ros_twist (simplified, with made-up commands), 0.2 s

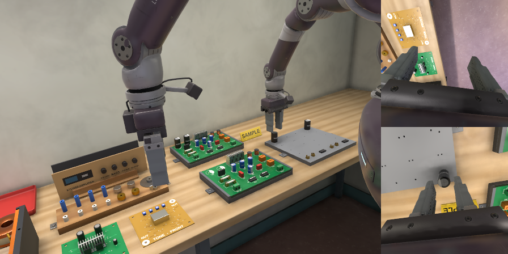R 401 -461 64, 0 1 -100, 57 82 1, 36. L 493 177 235, 0 0 -100, -59 81 0, 94. Base. Camera 205 538 482, 47 -81 -36, -88 -46 -11

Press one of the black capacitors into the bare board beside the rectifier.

right_twist: {linear: {x: -0.002, y: 0.001, z: -0.094}, angular: {x: -0.01, y: -0.03, z: 0.00}}
right_gripper: {position: 0.036}
left_twist: {linear: {x: 0.002, y: 0.000, z: -0.001}, angular: {x: 0.00, y: 0.00, z: 0.00}}
left_gripper: {position: 0.094}
cmd_vel: {linear: {x: 0.000, y: 0.000}, angular: {z: 0.00}}
